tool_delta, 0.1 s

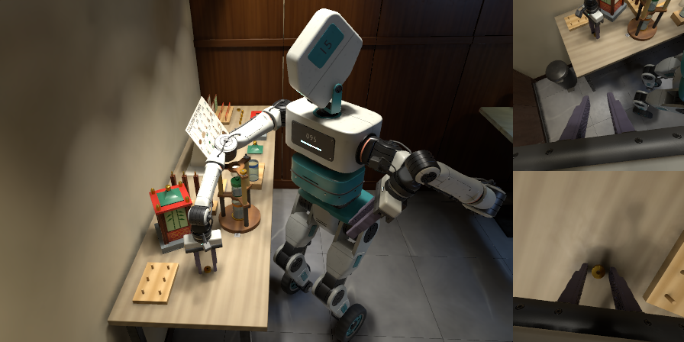R -213 1046 907, 0 100 0, -98 0 -20, 44. L 247 692 733, -47 87 16, 32 0 95, 36. Base. Camera 1060, -2 56 83, 100 3 0

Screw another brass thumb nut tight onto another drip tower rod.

R500500500500500500466 L500500500 B500500500
